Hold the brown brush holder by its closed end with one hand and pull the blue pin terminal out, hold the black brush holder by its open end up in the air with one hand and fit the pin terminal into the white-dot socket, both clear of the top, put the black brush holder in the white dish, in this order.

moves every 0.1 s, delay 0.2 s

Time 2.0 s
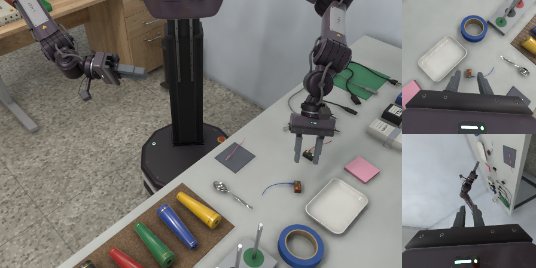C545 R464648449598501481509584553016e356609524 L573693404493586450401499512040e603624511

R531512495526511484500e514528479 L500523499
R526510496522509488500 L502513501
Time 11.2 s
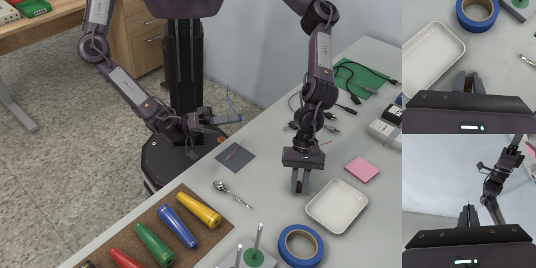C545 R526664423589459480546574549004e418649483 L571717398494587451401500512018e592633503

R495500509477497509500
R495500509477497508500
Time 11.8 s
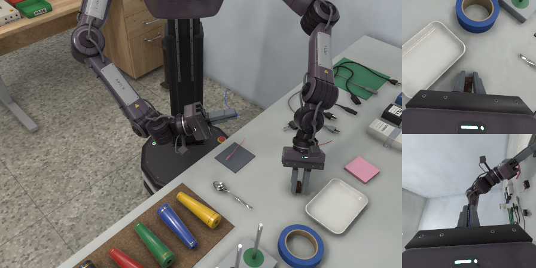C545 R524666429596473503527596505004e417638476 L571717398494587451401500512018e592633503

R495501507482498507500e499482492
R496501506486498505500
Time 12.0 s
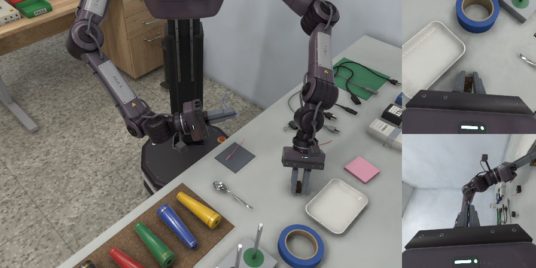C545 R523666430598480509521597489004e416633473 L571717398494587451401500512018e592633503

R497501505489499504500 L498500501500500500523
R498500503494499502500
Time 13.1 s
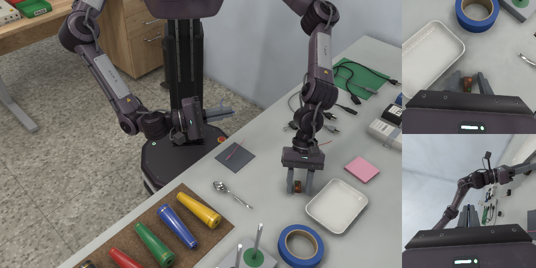C545 R522667432598488514516595473004e415627471 L571717398494587451401500512041e592633503

L503468512503496501500
L507466519507492502500
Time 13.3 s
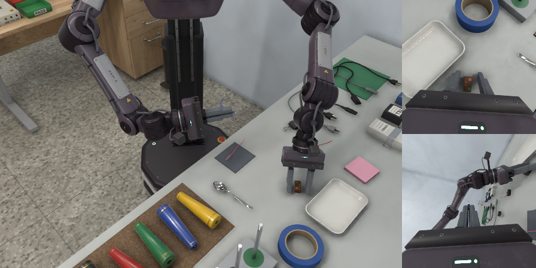C545 R522667432598488514516595473004e415627471 L571714399494587451401500511041e594631504

L513474525513485504500
L517487530519479507500
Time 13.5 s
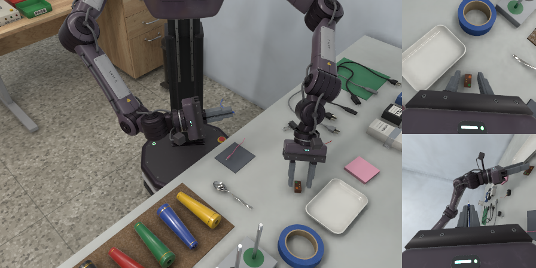C545 R522667432598488514516595473004e415627471 L572707402495588454400499507041e597628506

R499499501 L518494532522476508500
L517497531522476507500
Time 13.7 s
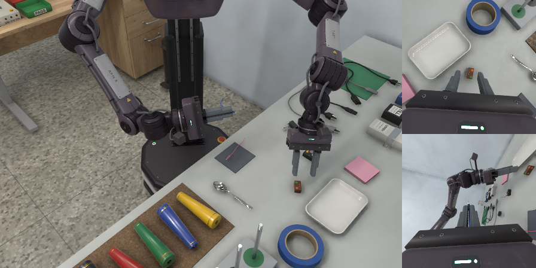C545 R522667432598488514516595473004e415627471 L576702408497593463400495494041e596626504

L514498528519479506500e486489480
L511499526517482505500e487486481
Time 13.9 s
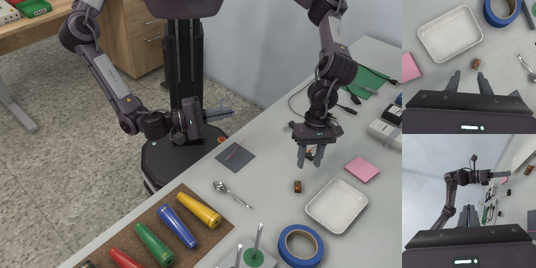C545 R522667432598488514516595473004e415627471 L580701414497598478404491474041e594625501

L510500524516483505500e486479480
L510503524516483505500e483474479
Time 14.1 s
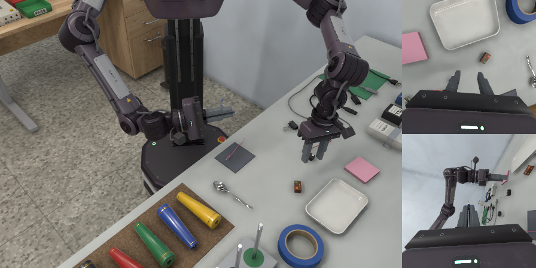C545 R522667432598488514516595473004e415627471 L583701420495599491409491459041e593622498

L512504524516482505500e476479476
L511506520513485504500e473490477
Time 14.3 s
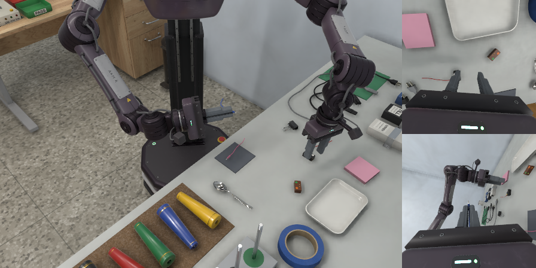C545 R522667432598488514516595473004e415627471 L585702425491600502416493447041e590616494

L506507515509490503500e473499481
L502504509505495501500
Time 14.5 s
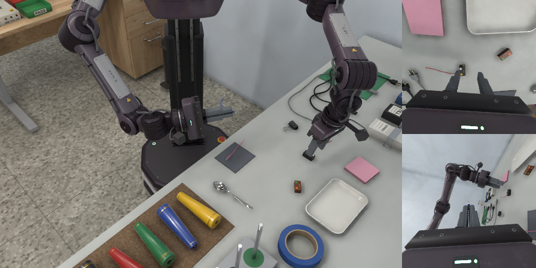C545 R522667432598488514516595473004e415627471 L588703430486598512424497435041e586613490

L499501505501498500500
L498500505
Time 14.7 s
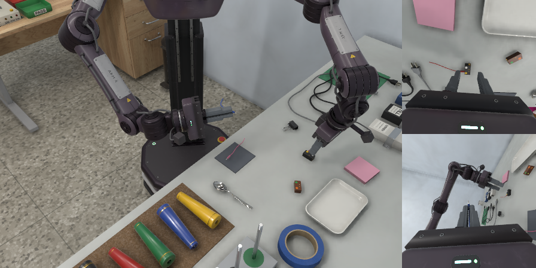C545 R522667432598488514516595473004e415627471 L590705431483597517428500430041e582614487

hold
hold
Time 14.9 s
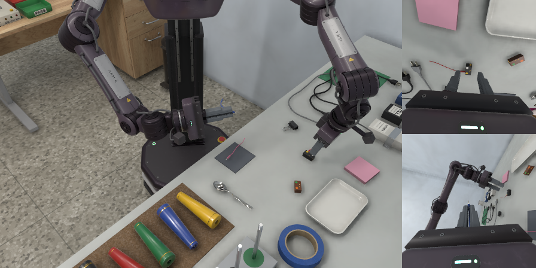C545 R522667432598488514516595473004e415627471 L590705431483597517429500430041e583614488

hold
L496499504
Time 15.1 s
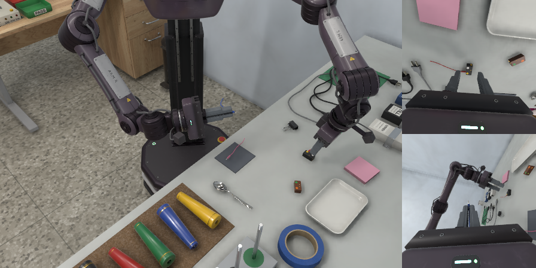C545 R522667432598488514516595473004e415627471 L590705432483597517429500430041e583614488

L496498505
L497498505
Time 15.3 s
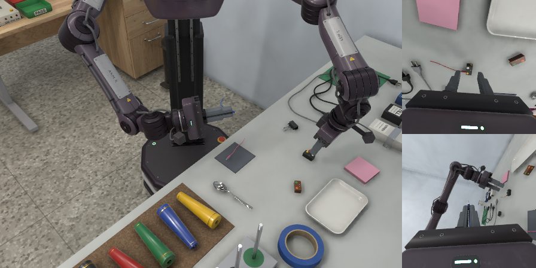C545 R522667432598488514516595473004e415627471 L590706432483597517429500430041e583614488

hold
hold
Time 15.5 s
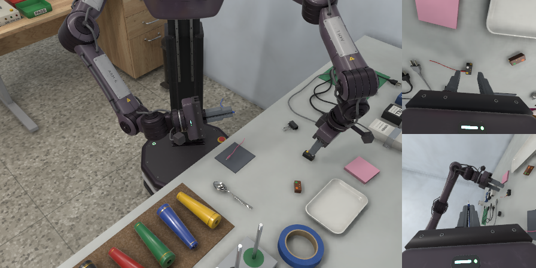C545 R522667432598488514516595473004e415627471 L589705432483597517429500430041e584614489

hold
L497507503
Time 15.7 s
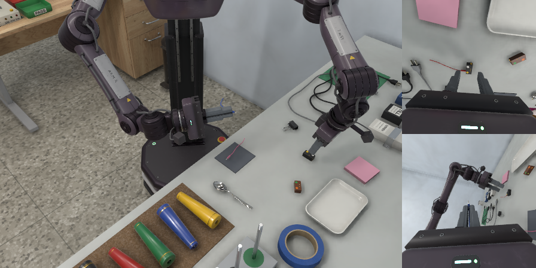C545 R522667432598488514516595473004e415627471 L590705432483597517429500430041e584613489

L497515504501500500500e483508490
L497517503e481507490
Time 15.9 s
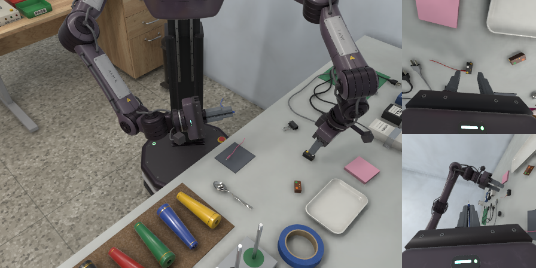C545 R522667432598488514516595473004e415627471 L589707432483597517429500430041e584614488

L497513502500501499460
L497511504
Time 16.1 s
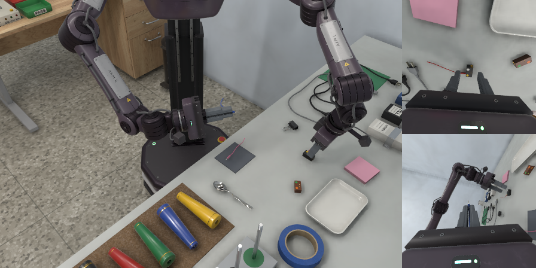C545 R522667432598488514516595473004e415627471 L589710433483597518429500430041e582615487

L498509504
hold
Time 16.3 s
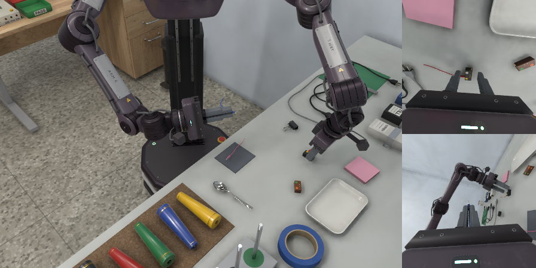C545 R522667432598488514516595473004e415627471 L589714433484597518428501430041e579617486

hold
L498498504
